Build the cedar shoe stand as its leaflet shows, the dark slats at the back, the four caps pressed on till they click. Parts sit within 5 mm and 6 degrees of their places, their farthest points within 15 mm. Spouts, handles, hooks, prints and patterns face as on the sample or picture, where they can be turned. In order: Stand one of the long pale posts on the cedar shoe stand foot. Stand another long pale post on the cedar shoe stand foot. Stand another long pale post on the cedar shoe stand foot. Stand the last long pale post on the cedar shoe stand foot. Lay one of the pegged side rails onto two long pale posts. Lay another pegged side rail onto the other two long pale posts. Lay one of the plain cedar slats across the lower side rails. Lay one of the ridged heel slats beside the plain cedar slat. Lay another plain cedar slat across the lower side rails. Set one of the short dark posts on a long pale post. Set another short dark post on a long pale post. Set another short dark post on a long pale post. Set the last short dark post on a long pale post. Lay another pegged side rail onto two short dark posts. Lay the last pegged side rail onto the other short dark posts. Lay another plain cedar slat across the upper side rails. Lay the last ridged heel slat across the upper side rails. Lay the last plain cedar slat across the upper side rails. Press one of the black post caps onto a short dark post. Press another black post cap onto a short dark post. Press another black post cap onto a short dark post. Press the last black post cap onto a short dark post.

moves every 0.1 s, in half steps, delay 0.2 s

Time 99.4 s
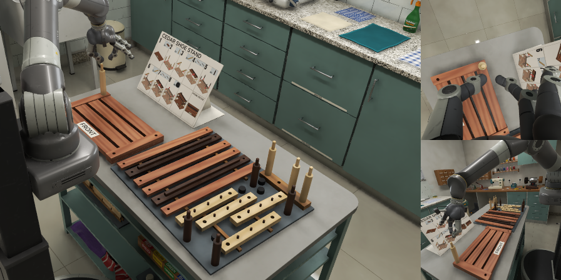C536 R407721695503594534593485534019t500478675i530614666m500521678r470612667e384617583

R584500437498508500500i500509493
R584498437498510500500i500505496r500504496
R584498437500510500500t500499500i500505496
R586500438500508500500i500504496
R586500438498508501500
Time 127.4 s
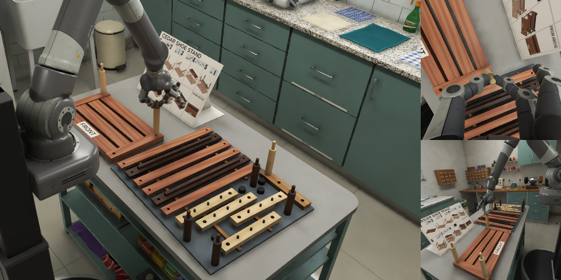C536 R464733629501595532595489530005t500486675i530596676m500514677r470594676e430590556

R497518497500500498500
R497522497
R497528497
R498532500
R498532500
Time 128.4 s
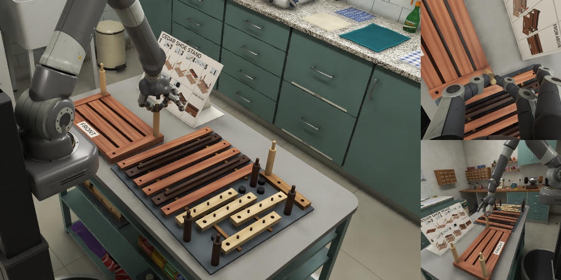C536 R463737629502594533594487530005t500487674i530596676m500515677r470594676e433592557

R499516498498500501500t500511496m500482493
R499502498500500500500t500499500m500499500
R500500500t500498500m500501500
R500498500t500497500m500502500
R500486500t500497500m500502500
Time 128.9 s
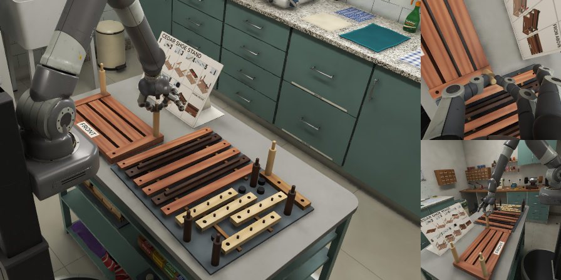C536 R463737629503594534594487530009t500485675i530596676m500517677r470594676e433591556

R502470500t500494500i500508496m500504500r500509496
R500454500t500494500i500517491r500519490
R505446497t500495501i500517490r500517490
R527450488496500499500i500516489m500501501r500518488
R557458476494500499500t500498501i500513490r500514490
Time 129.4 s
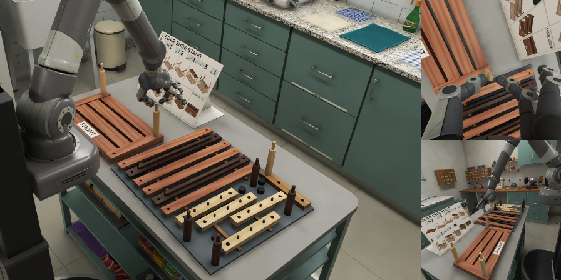C536 R464728629503594534594487530020t500478675i530610668m500521677r470609668e428587552

R579472469494500499500i500510492e510498492
R591488462492500498500r500505496
R593496460492498498500t500499500
R595500461492500498500i500501499
R596500459492500498500
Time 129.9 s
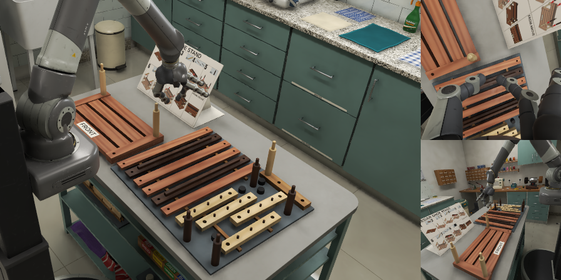C536 R482721621504596528594487531022t500477676i530624658m500522678r470624658e429586550

R593500460492500498500
R593500462493500496500
R593500460493500496500
R594500458492500498500
R593500460492500498500
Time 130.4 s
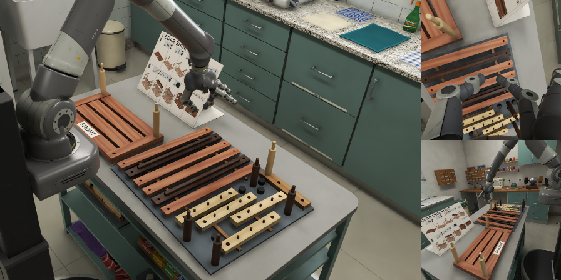C536 R511721608506598521594488533022t500476676i530624657m500522678r470624657e443592551

R593500460493500496500
R593500460493500496500
R593498460493500496500m500501500
R593500460495500497500
R593500460495500497500
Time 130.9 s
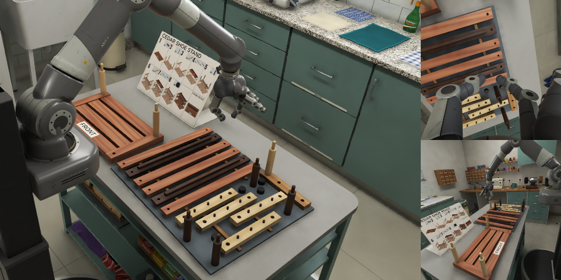C536 R535721598507599514593488534022t500476676i530624657m500522678r470624657e453598552

R593500460493500496500
R593502462493500496500
R591506462493500496500
R585512462493500496500
R571520469
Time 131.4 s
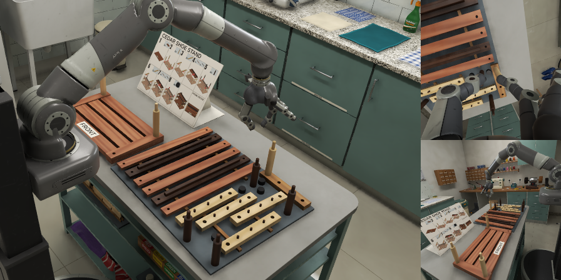C536 R561721586509599507593489535023t500476676i530624657m500522678r470624657e468611551

R545526482499500498500
R523526491499500498500
R507514497
hold
hold
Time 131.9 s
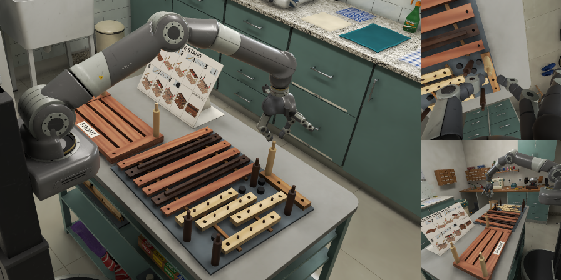C536 R574727580510599504593489535023t500476676i530624657m500522678r470624657e479624549

hold
R500510502
R500522502500500502500
R500534500
R502538500
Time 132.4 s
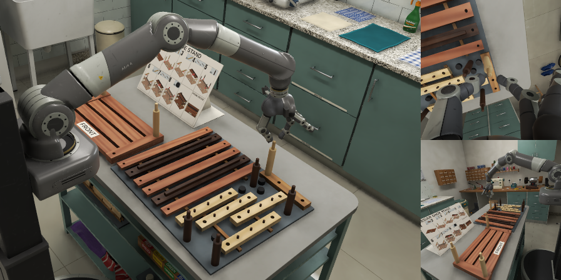C536 R574729580510599504593489535023t500476676i530624657m500522678r470624657e479626549

R500534500
R500524500
R498514500
R500504500
hold
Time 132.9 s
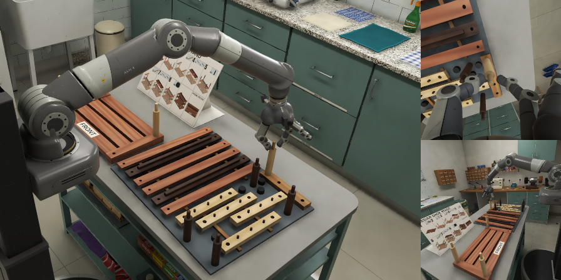C536 R574737580510599504593490535023t500476676i530624657m500522678r470624657e481630550

hold
Rt500504500m500495500
Rt500505500m500494500
Rt500505500m500494500
Rt500505500m500494500
Rt500505500m500494500
Rt500505500m500494500
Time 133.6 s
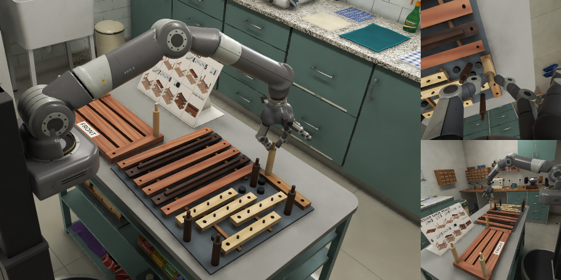C536 R574737580510599504593489535013t500480676i530624657m500517678r470624657e481630550

Rt500504499m500492497r500499500
Rt500512494i500495504m500479489r500496504
Rt500520490i500493506m500468482r500493506
Rt500522488i500492506m500466480r500492506
R500496500t500523489i500492506m500466481r500492506
R500484500i500492506r500492506
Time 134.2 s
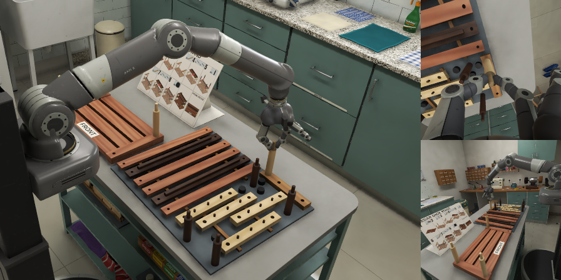C536 R574737580510599504593490535006t500484675i530620660m500512678r470621660e481630550

R498470500i500492505r500492505e488484506
R490452500500502500500i500492505r500492505
R474440504500504500500i500492505r500492505
R445446506500508500500i500492505r500492505
R416464509500512500500i500492505r500492504
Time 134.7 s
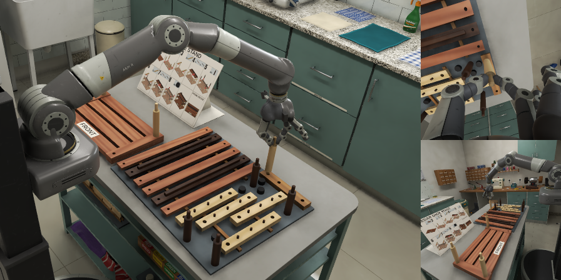C536 R573729581510599504593489534005t500484675i530607670m500513678r470607670e477623551

R401480510500514500500
R397490511498514501500
R397496511498514501500i500499500r500496501
R399498511500514502500
R397498511500516502500
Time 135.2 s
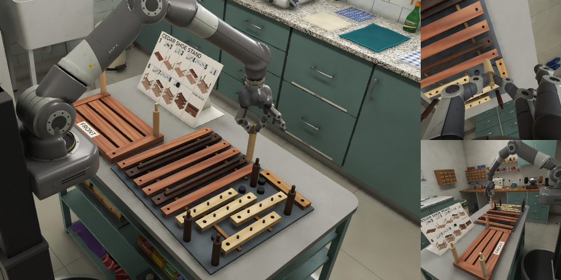C536 R549722583511599503597488523005t500484675i530598675m500513678r470597675e457603554

R397498511500514502500i500498501
R397498511498514501500
R397498509498514501500
R399498511500514502500
R399498511500514502500
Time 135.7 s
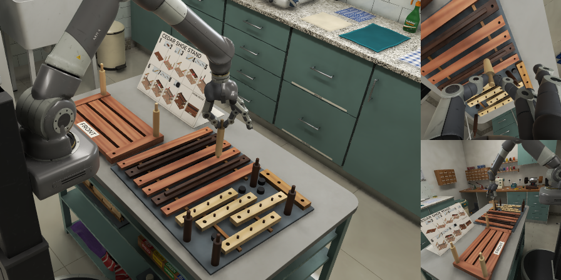C536 R523721586511599501599489510005t500484675i530596676m500513678r470594676e442593555

R399498511498514501500
R397498511498514501500
R397500511500514500500
R397500509500514500500
R399498509500514502500
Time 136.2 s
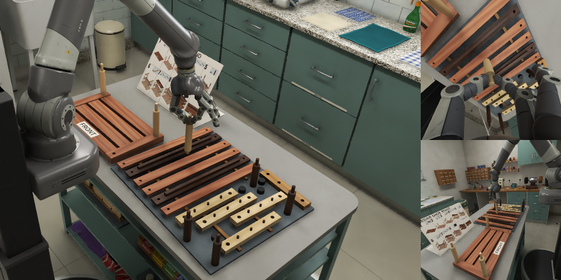C536 R491721590511599499599489495005t500484675i530596676m500513678r470594676e420584552

R399498511500514502500
R399498511498514501500e440490486
R399498511498514501500e440492484
R399498511500514502500e447492481
R399498511500514500500e452492479
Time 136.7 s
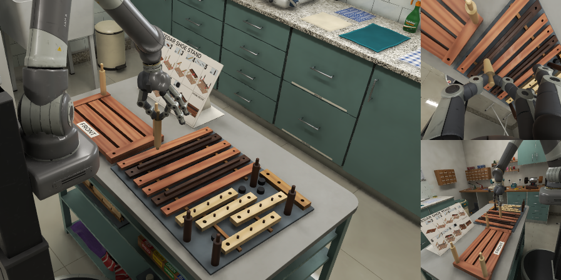C536 R463721593511599498598489481005t500484675i530596676m500513678r470594676e404580547

R397500511500514500500e453494481
R399506509500514502500
R412514508500512502500
R426524508500510502500
R454530504500506502500
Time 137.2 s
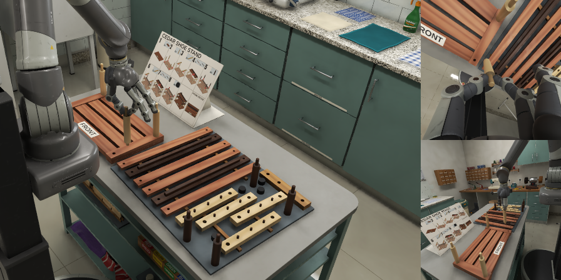C536 R437721595511599497594489469005t500484675i530596676m500513678r470594676e393579543

R481530502
R498518501
R502504500
hold
hold
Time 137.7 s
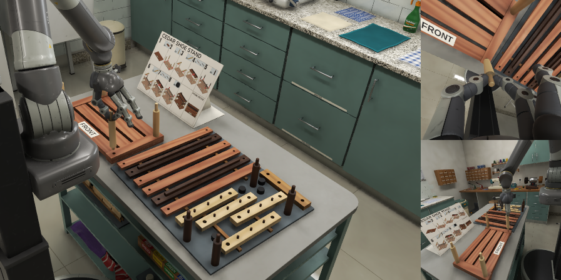C536 R426728597510599495593489465005t500484675i530596676m500513678r470594676e387582547

R500508498
R501514496
R503518497500502500500
R502516499
R500514500
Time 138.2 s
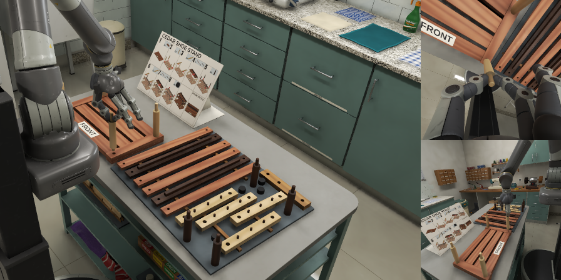C536 R427729596510599496593489465005t500484675i530596676m500513678r470594676e388582548

R500510500
R500510498
R500508498
R500508498
R500508500
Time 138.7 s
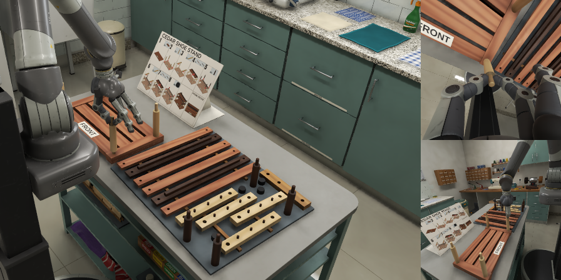C536 R427733596510599496593489464005t500484675i530596676m500513678r470594676e388584551

hold
hold
R499512498500500498500
R497520497
R497526497500500498500
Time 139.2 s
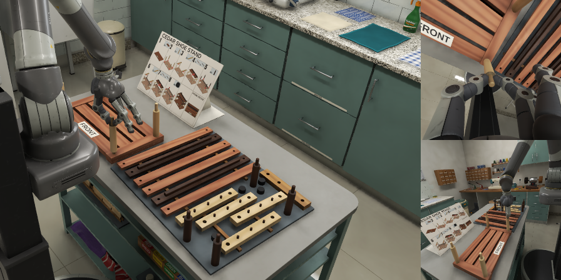C536 R427733596510599496593489464005t500484675i530596676m500513678r470594676e388584551

R498530500
R500530500
R500526498
R500522498
R500522498
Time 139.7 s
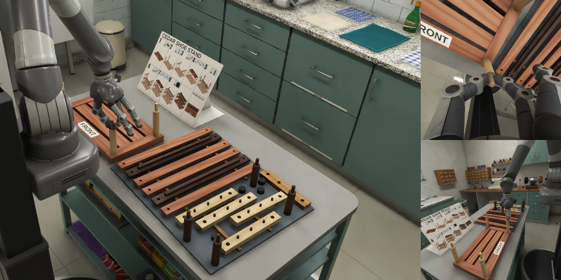C536 R426737596511599497592488464005t500485674i530596676m500513677r470594676e387586554

hold
hold
R500510498t500511496m500481492
R500500498t500500501m500499500
R500498498500500500500t500499500m500501500
R500498498t500498500m500502500
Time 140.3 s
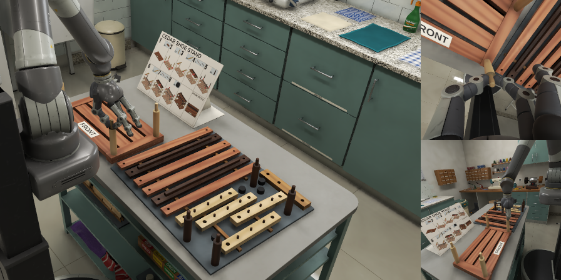C536 R426737596511599497593488464006t500485674i530596676m500514677r470594676e386586554

R500490500t500497499m500502499
R500480500t500494500i500508496m500505500r500509496
R500464500t500493500i500517490m500505500r500519490
R502454499t500495501i500517490r500518490
R505452495i500516489r500516490
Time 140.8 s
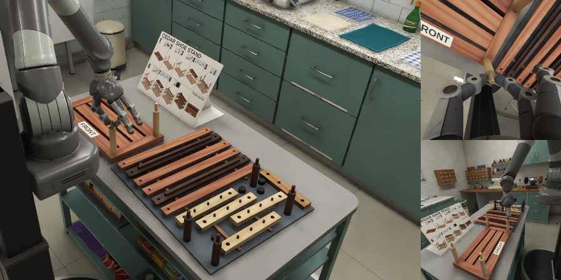C536 R426734596511599497593488464016t500480675i530600674m500519678r470599674e386585551

R512458491i500513490r500512491
R515470489i500510492r500510492
R514484491
R509494496
R502498499i500501499
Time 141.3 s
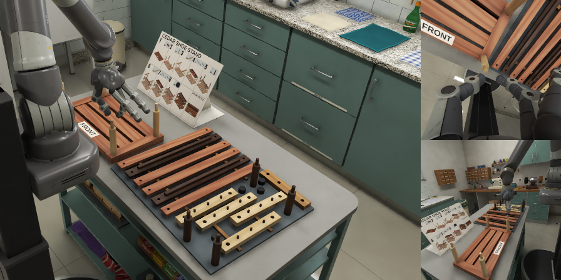C536 R429723594511599497593488464022t500476675i530623659m500522678r470622659e388579541

Rr500501499
hold
Rt500499501m500501501
Rt500490504i500496504m500510504r500496504
Rt500468507i500485511m500531506r500485511
Rt500446504i500475517m500547503r500474518
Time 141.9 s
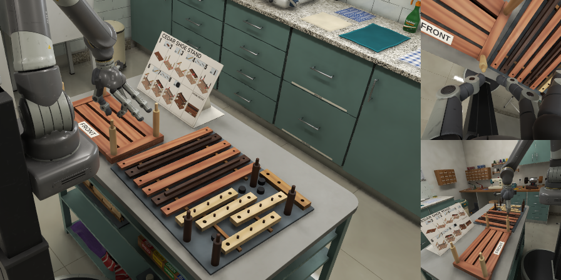C536 R429722594511599497593488464024t500475676i530624657m500523678r470624657e389578540

Rt500447498i500472516m500554497r500474516
Rt500459493i500480510m500539494r500480510
Rt500477493m500521495
Rm500508497
hold
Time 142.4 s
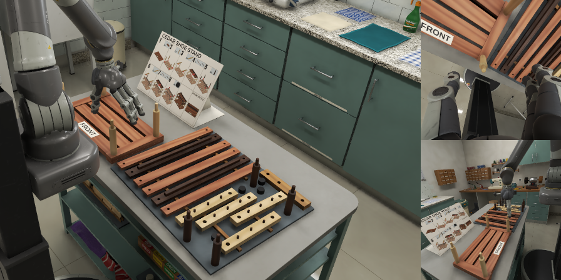C536 R429722594511599497593488464148t500414679i530592677m500586680r470593677e389578540

R500498500t500502499i500495500m500497499r500496500
R500486500t500511499i500487500m500488500r500488500
R505474495t500511500i500488500m500488500r500488500
R528472478500502500500t500510500i500489500m500489500r500489500
R552482461500506500500t500508500i500488500m500489500r500489500
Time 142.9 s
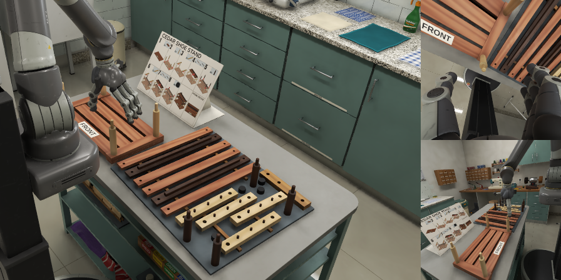C536 R429720594511599497593488464142t500416677i530581678m500581679r470581678e389578539

R572500455500508500500t500506500i500488500m500489500r500489500
R585516454500510502500t500506499i500489500m500489500r500489500
R590524457500512502500t500507499i500488500m500489500r500489500
R590526457500510500500t500508499i500488500m500489500r500489500
R589526453500510500500t500509500i500488500m500489500r500489500
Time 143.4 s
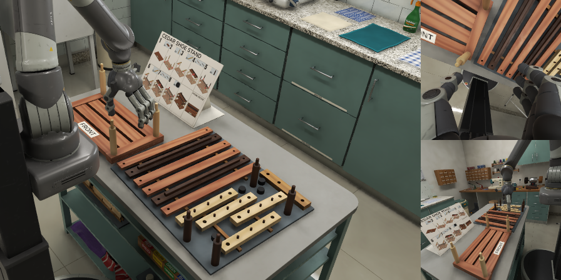C536 R447719583510599496590490458114t500427676i530563678m500564678r470564678e397575535

R586524448500510500500t500510500i500488500m500489500r500489500
R583524443502508500500t500510500i500488500m500488500r500488500
R578524438502508500500t500511500i500488500m500488500r500488500
R574524431500510500500t500511500i500488500m500488500r500488500
R568526428500510500500t500510500i500495500m500488500r500488500
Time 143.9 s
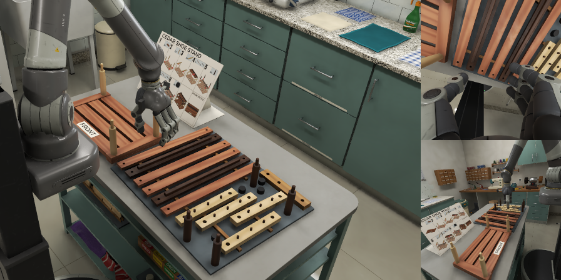C536 R473727567508600496586491449080t500441676i530543678m500545678r470545678e413579544

R563526424500510500500t500511500i500495500m500495500r500495500
R560524419500510500500t500512500i500496500m500495500r500495500
R558526419500510500500t500512500
R559526423502510500500t500503500i500499500m500498500r500499500e567518493
R566526429502510500500t500506499i500496499m500496499r500496499
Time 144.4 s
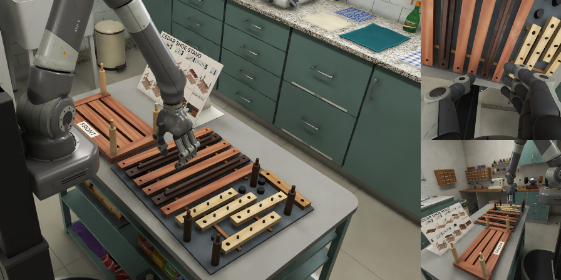C536 R489733547507600496581492442056t500456676i530534678m500534678r470535678e428582544

R575526435500510500500t500504500i500499500m500500499r500499500
R577526436500510500500t500505500
R576526438500510500500t500506499i500498500m500498500r500498500
R577526436500510500500t500513496i500493498m500493499r500493498
R576526438502510500500t500501500i500501500m500501501r500501500
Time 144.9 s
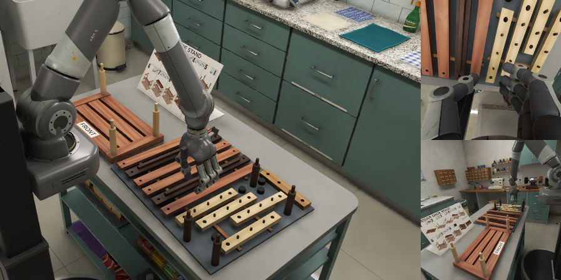C536 R508741528505600496575494434046t500463676i530532678m500533678r470532678e448589542

R578526438502510499500
R576526438500508498500
R574528437500508500500m500502500
R574530439500510500500
R566536446500510498500
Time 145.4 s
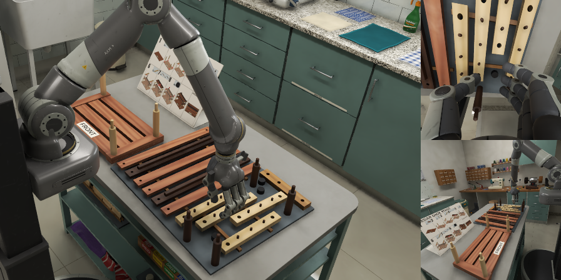C536 R529749510503600496569495428044t500466676i530532678m500533678r470532678e468601535

R556540455500506498500
R535536471500504498500
R515530487
R505516497
hold
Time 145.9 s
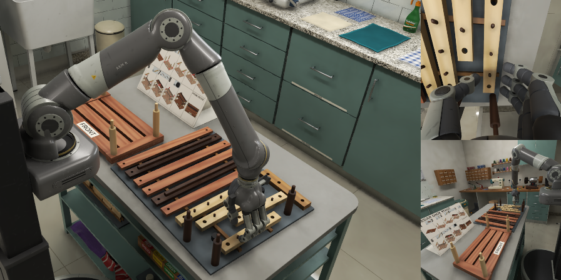C536 R544760498503600497564496423045t500465676i530533678m500533678r470533678e484616528

R500498500
hold
R500500500
R498510500
R496524499502502500500
R498534500
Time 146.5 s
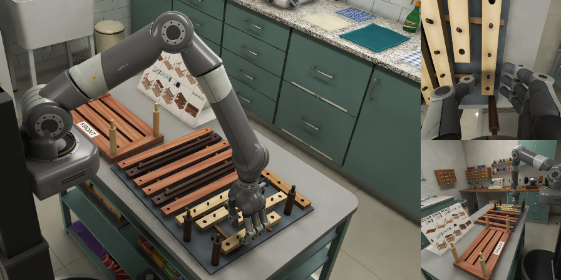C536 R544760498504600497564495423045t500465676i530533678m500533678r470533678e484616528

R498536500
R498532500
R500524500
R500514500
hold
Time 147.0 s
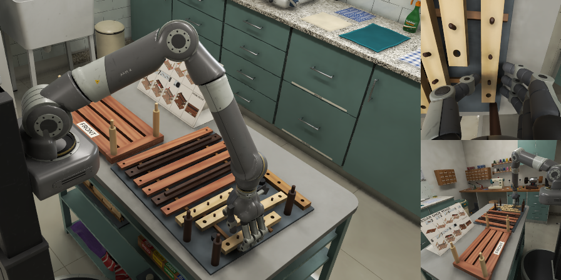C536 R544768498503600497563496423045t500465676i530533678m500533678r470533678e487621526

hold
Rt500504500i500496500m500495500r500496500
Rt500505500i500495500r500495500
Ri500495500m500495500r500495500
Rt500505500i500495500m500495500r500495500
Rt500505500i500495500m500495500r500499500
